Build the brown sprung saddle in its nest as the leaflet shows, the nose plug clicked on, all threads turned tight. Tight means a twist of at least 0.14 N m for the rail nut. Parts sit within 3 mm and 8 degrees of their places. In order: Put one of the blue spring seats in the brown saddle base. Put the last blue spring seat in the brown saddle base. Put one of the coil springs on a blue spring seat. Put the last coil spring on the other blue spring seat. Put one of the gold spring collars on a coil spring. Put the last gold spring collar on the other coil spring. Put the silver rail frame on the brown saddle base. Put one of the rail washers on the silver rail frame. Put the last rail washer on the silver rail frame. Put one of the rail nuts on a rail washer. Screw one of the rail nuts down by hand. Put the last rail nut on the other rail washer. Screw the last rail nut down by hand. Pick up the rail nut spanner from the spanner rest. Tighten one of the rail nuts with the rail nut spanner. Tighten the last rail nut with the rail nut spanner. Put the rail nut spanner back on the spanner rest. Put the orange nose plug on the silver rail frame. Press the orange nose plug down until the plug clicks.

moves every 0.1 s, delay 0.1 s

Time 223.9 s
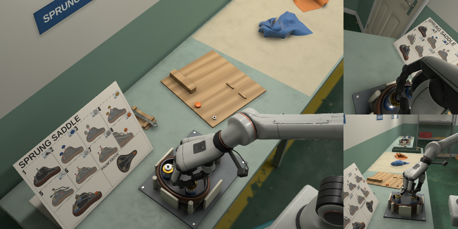C551 R516784416496600500400496499000t515554654i533579656m509563606r487558595l470557585e643688386

Rt509501498i495499498
Rt508502499i495498499
Rt507503499
Rt504500500i498501500
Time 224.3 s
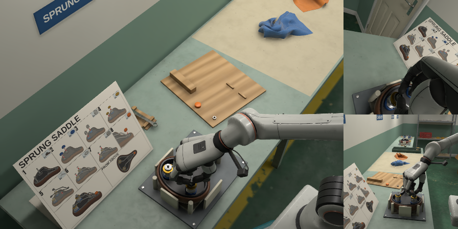C551 R516784416496600500400496499000t523552654i526581656m509563606r487558595l470557585e643688386

Rt503497500i499503500
Rt502495500i499505500
Rt499496500i502504500
Rt492499500i507501500
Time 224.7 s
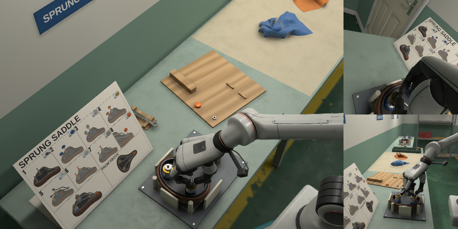C551 R516784416496600500400496499005t525548654i526585656m509563606r487558595l470557585e643688386

Rt487504500i511497500
Rt487507500i511494500
Rt492507500i506494500
Rt499506499i501494499
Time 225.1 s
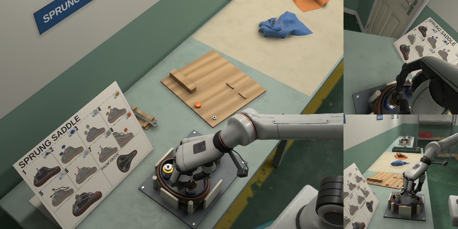C551 R516784416496600500400496499000t511553654i538581656m509563606r487558595l470557585e643687386

Rt504505499i497494499
Rt505505499i496495499
Rt504503500
Ri498499499
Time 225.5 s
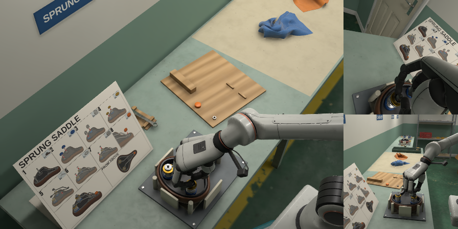C551 R516784416496600500400496499000t512557654i536576656m509563606r487558595l470557585e643688386

Rt504502499
Rt505502499
Rt505501499i498498498
hold
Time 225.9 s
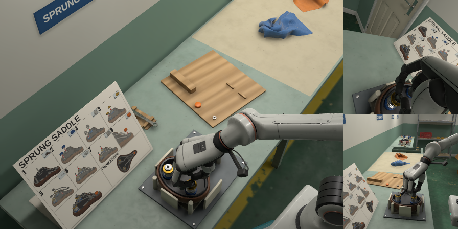C551 R516784416496600500400496499000t512557654i536577656m509563606r487558595l470557585e643688386

Rt505501499i497499498
hold
Rt505502499
Rt502499500i501501500
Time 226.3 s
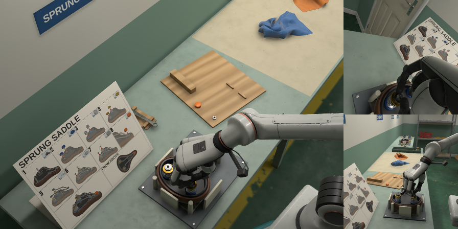C551 R516784416496600500400496499000t514555654i534579656m509563606r487558595l470557585e643688386

Rt500496500i503503500
Rt498497500
Ri503502500
Rt497501500i503499500
